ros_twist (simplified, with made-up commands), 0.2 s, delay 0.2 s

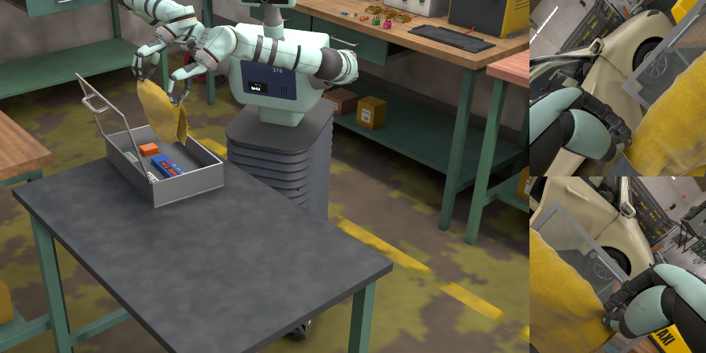R 499 -248 1135, 22 -15 -96, 77 -58 26, 0, tips 13 33 104, 19 44 105, 3 44 104. L 624 -79 1137, 21 -15 -97, -77 58 -26, 0, tips 13 -36 102, 17 -44 104, 4 -44 104. Base. Camera 2095 699 1865, -81 -29 -50, -35 94 1

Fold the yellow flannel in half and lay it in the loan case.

right_twist: {linear: {x: 0.005, y: 0.003, z: 0.092}, angular: {x: 0.00, y: 0.00, z: 0.00}}
right_gripper: {position: 0.000}
right_thumb: {thumb_x: 0.000, thumb_y: 0.000, thumb_z: 0.000}
right_index: {index_x: 0.000, index_y: 0.000, index_z: 0.000}
right_middle: {middle_x: 0.000, middle_y: 0.000, middle_z: 0.000}
left_twist: {linear: {x: 0.005, y: 0.002, z: 0.086}, angular: {x: 0.00, y: 0.00, z: 0.00}}
left_gripper: {position: 0.000}
left_thumb: {thumb_x: 0.000, thumb_y: 0.000, thumb_z: 0.000}
left_index: {index_x: 0.000, index_y: 0.000, index_z: 0.000}
left_middle: {middle_x: 0.000, middle_y: 0.000, middle_z: 0.000}
cmd_vel: {linear: {x: 0.000, y: 0.000}, angular: {z: 0.00}}
